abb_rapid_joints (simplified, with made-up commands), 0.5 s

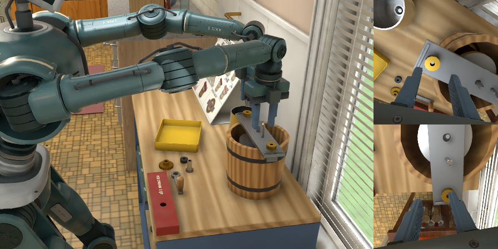R joints 103 5 -112 42 -66 86 112, 617 -90 266, 0 1 -100, 98 19 0, 38. L joints 101 0 -120 30 -58 85 -139, 635 94 253, 1 -1 -100, 26 -97 1, 40. Torso joints 410. Base. Camera 231 -1048 786, 16 87 -46, 98 -18 1
T_ROB_R: MoveAbsJ [102.5,5.3,-111.8,41.6,-66.1,85.8,112.2], v10, fine, tool0;
T_ROB_R: g_MoveTo 38.2;
T_ROB_L: MoveAbsJ [101.1,0.0,-120.1,30.4,-58.3,84.7,-138.9], v10, fine, tool0;
T_ROB_L: g_MoveTo 40.2;
Set_torso [410.4];
Set_base [0.0,0.0,0.0];

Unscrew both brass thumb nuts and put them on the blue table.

T_ROB_R: MoveAbsJ [99.1,0.3,-113.1,26.9,-65.1,87.8,125.4], v150, fine, tool0;
T_ROB_L: MoveAbsJ [101.2,0.1,-120.1,30.5,-58.3,84.7,-138.9], v10, fine, tool0;
